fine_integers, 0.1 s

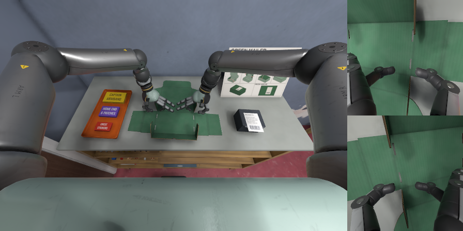R 532 -121 874, -22 24 -95, 17 96 20, 39, tips 0 -29 129, 23 100 132, 0 27 131, -23 103 129. L 537 99 874, -28 -22 -94, 6 97 -24, 40, tips 0 30 129, 23 -101 131, 0 -28 130, -23 -102 129. Base. Head 0 57. Camera 126 0 1464, 54 0 -84, 0 -100 0
53158,-12086,87410,-2078,-28723,-3294,3896,0,-2917,12917,2303,9999,13154,0,2748,13081,-2303,10269,12900,53673,9921,87409,-1301,-28458,3397,3973,0,2978,12896,2303,-10062,13101,0,-2765,13049,-2303,-10219,12944,0,0,0,-4,9938

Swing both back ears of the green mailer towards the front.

53767,-12092,87430,-2083,-28721,-3291,3904,0,-2900,12924,2303,10339,12822,0,2716,13082,-2303,10360,12892,54391,9907,87430,-1300,-28454,3398,3980,0,2966,12902,2303,-10362,12801,0,-2801,13040,-2303,-10140,13024,-3,-1,-1,-4,9938
